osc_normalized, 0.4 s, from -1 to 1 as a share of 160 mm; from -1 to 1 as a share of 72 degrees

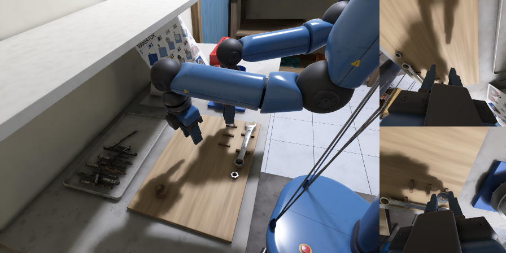R 440 106 60, 0 0 -100, 60 -80 0, 29. L 477 270 89, -7 -24 -97, 95 -33 1, 34. Base. Camera 164 693 544, 47 -62 -62, -84 -54 -9

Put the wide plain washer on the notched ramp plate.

[0.211, -0.481, 0.288, 0.000, 0.002, -0.037, 0.57, -0.120, -0.462, -0.108, 0.058, -0.084, -0.322, 0.27, 0.000, 0.000, 0.000]
